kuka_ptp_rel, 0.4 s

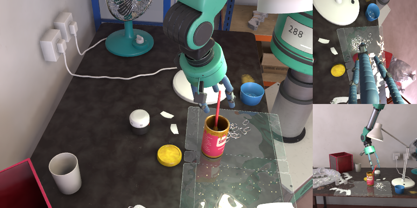R joints -3 31 27 92 3 56 99, 602 44 166, -43 2 -90, -89 14 43, 64. Torso joints 148. Camera 1130 454 756, -44 -58 -68, -79 61 0

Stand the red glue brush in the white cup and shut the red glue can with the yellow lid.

PTP_REL {A1 -0.09, A2 0.40, A3 0.46, A4 0.13, A5 0.08, A6 -0.95, A7 -0.02}
